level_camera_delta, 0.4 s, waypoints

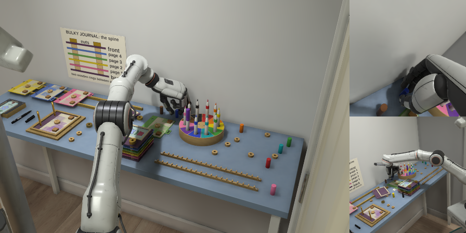R 2 774 1334, 11 99 12, 98 -13 12, 15, tips 22 47 177, 34 83 178, 9 84 178, -14 57 93, -30 56 85. Base. Camera 811, 0 52 86, 100 0 0

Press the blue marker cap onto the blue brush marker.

R500500500500501501485t499504500i500491500m500491500r500500500l501500500 B500500500
